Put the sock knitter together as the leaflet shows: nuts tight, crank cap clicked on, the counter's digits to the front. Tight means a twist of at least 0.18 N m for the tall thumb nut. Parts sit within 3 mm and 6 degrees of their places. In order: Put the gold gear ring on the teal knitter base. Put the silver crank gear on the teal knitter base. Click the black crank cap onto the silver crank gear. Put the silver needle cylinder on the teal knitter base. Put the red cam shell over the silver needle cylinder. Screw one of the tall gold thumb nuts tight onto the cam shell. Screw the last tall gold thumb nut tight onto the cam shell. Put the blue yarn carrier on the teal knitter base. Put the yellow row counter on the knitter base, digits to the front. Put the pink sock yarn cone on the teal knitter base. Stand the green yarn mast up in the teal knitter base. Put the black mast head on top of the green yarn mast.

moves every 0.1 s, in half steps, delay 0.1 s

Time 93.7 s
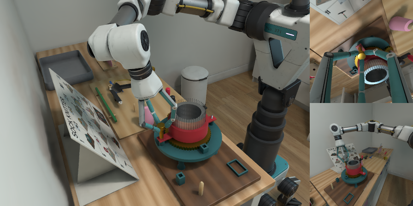C536 R498622388521597510571478567020t500484698i515508699m487510699e496544469

R504500499528628512500i478489490
R504500499528628512500e510474498
R504500499528628512500m516485492
R504498499528628514500
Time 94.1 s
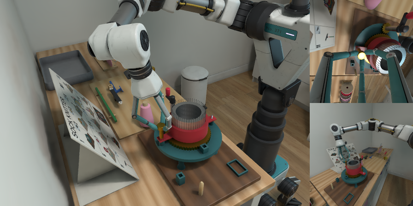C536 R498622387521597509598480496020t500484698i515508699m488510698e497539469

R504500499528628512500
R502500500528628512500
R502500501526622512500i477491491m514486494e504492499
R502500501518586508500
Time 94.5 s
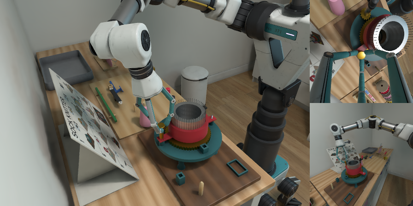C536 R498622387520598509568493427020t500482698i515507699m488508697e499535468

R502500501511546504500
hold
R502500501
hold
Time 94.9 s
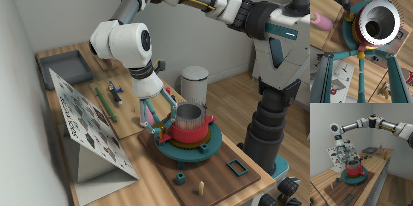C536 R498622387520598509544499410020t500482699i514507699m487508697e499535468

Rt500511497i484493493m511490496
Rt500504499i495498498m504497499
Rt500499500i501500500m500500501
Rt500499500i501501500m499500500
Rt500498500i501501500m499500500
Rt500498500i501500500
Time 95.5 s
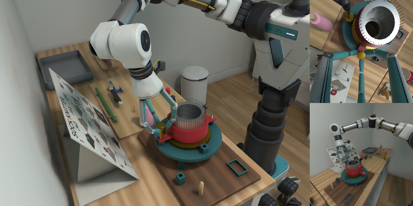C536 R498622387520597509544500410024t500480699i516509699m485509698e499535468

Ri501500500
R502494500t500501500
R502492500498492500500t500501500
R504492499491456496500m500499499
R504494501482414492500
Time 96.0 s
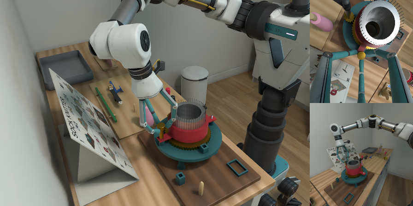C536 R498622387520598509547499412025t500480699i517509699m484509698e499535468

R502496501475382490500
R502498500472370488500m501500500
R502498500472366486500
R504498499472366486500
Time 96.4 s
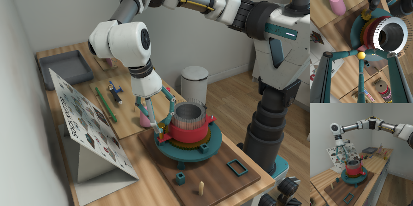C536 R498621388520598509591485461026t500480699i517509699m484509697e497541469

R502498500472366486500
R504498499472366488500
R504498499472366488500e493526496
R504498499472366488500
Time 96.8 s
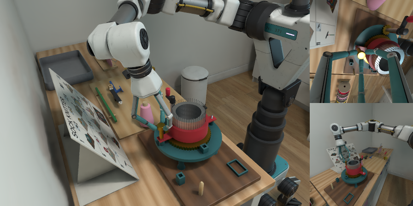C536 R498621388521597509589477540026t500480699i517509699m484509697e495546469

R502498500472366486500
R502498500472366486500
R502498500472368486500
R502498500472368488500m501500500e495522497
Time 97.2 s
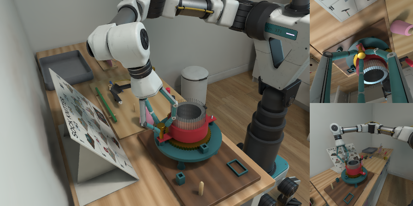C536 R498621388521597510530484594026t500480699i517509699m484509697e494550469

R504498499472366488500
R504498499472366486500
R504498499472366486500e497518495
R502498500472366486500m502500500
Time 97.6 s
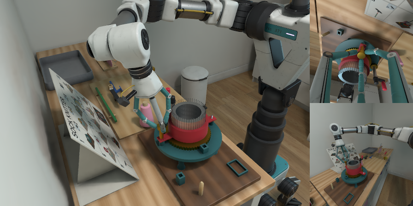C536 R498621388521597511453500588026t500480699i517510699m484509698e493554469

R504498499472366486500
R504498499472366486500
R502498500472366486500
R502498500472366488500
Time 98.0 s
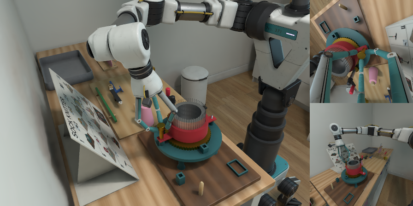C536 R498621388520597511405517527026t500480699i517509699m484509698e493557468

R504498499472366488500m502499499e499510496
R504498499472366486500m502499499
R504498499472366486500
R504500499474374488500
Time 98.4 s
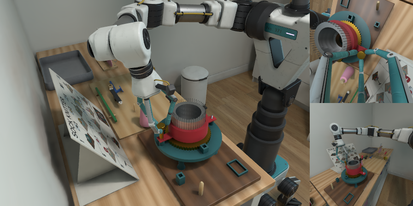C536 R498621388519598510417522449026t500480699i517509699m484509698e492559469

R502502500482410492500m503500499
R504504499
hold
R504502499
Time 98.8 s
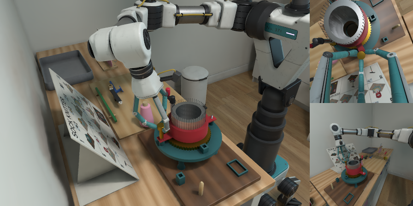C536 R498622388519598510453518414025t500480699i517509699m485509697e492560469

hold
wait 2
Rt500501501i497499500m497502502
Rt500503501i496498500m496502502
Rt500504500i496498500m496502502
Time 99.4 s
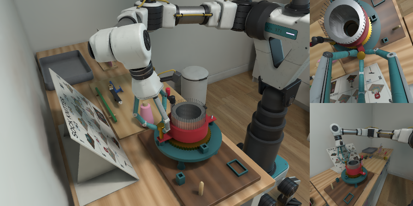C536 R498622388519598510453518414025t500480699i516509699m484510698e492561469

Rt500505500i500501500
Rt500503499i496498499m503498500
Rt500507497i490494496m509494497
R501498498502506500500t500506498i491494497m508495498
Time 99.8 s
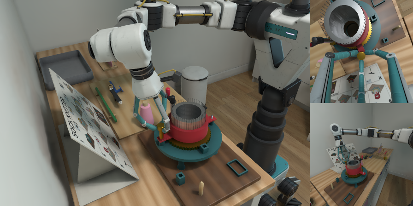C536 R498622388519598510453518414023t500483699i514509700m483510699e492561469

R502498500509544504500t500506498i491494497
R502498500518586508500t500508498i489494496m507496498
R502496500524618513500t500510497i487493495m509495497
R502498500526630514500e502484500
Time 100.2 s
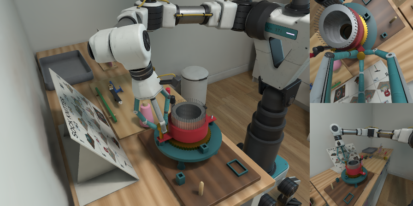C536 R498622388520597510423522441022t500483699i514507699m485510699e492560468

R502498500528632516500m508494497
R502496501528634514500i488494496
R502498501528634514500t500511496i485494495m509492496
R502498501528634514500t500512496i484494495m512491495
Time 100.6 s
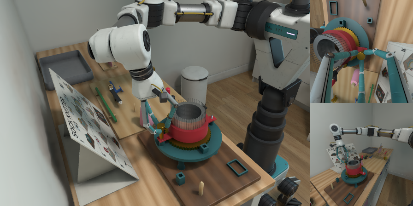C536 R498622387520597510403518517021t500483699i514506699m485510699e493557469

R502498501528634514500t500510497i485495496m510492496e503480497
R504498501528634514500t500511496i484494495m512491495
R504498501528634514500t500512496i482493494m514490494
R504498501528632514500i482494494
